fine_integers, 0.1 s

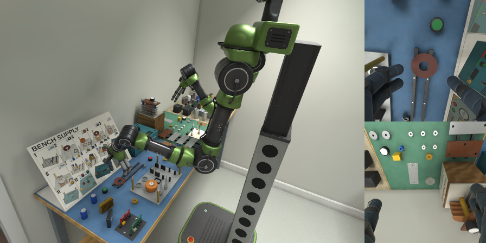R 534 -265 1063, 37 -3 -93, -6 100 -6, 126, tips 0 -75 146, 12 74 147, -12 74 147. L 494 390 872, 0 0 -100, 100 2 0, 64, tips 0 41 145, 12 -40 147, -12 -40 146. Base. Camera -71 938 1556, 37 -81 -46, -88 -46 9
53439,-26504,106297,-1021,27566,-651,12610,0,-7487,14558,1151,7366,14673,-1152,7367,14672,49369,39012,87192,22001,22404,-74,6406,0,4132,14489,1151,-3978,14655,-1152,-3990,14639,0,0,0

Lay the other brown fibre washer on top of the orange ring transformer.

53443,-26509,106301,-1021,27568,-644,12610,0,-7483,14560,1151,7360,14675,-1152,7360,14675,49326,39019,86611,22012,22395,-63,6435,0,4157,14491,1151,-4021,14655,-1151,-4033,14638,0,-18,1
